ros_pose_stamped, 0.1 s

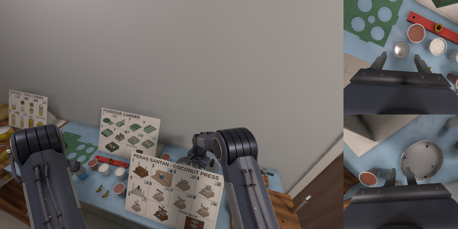R 557 -83 70, -1 0 -100, 58 81 -1, 28. L 465 571 93, 36 5 -93, 14 -99 0, 78. Base. Camera 61 10 803, 80 8 -59, 10 -100 0
right_pose: {position: {x: 0.5571, y: -0.0833, z: 0.0700}, orientation: {x: -0.306, y: -0.952, z: 0.002, w: 0.004}}
right_gripper: {position: 0.0278}
left_pose: {position: {x: 0.4649, y: 0.5706, z: 0.0930}, orientation: {x: -0.981, y: -0.068, z: -0.183, w: 0.013}}
left_gripper: {position: 0.0780}
base: {forward: 0.0000, left: 0.0000, turn_left: 0.000}

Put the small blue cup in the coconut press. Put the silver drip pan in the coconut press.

right_pose: {position: {x: 0.5567, y: -0.0840, z: 0.0631}, orientation: {x: -0.308, y: -0.951, z: 0.001, w: 0.002}}
left_pose: {position: {x: 0.4647, y: 0.5707, z: 0.0930}, orientation: {x: -0.981, y: -0.068, z: -0.183, w: 0.013}}
base: {forward: 0.0001, left: 0.0001, turn_left: 0.000}
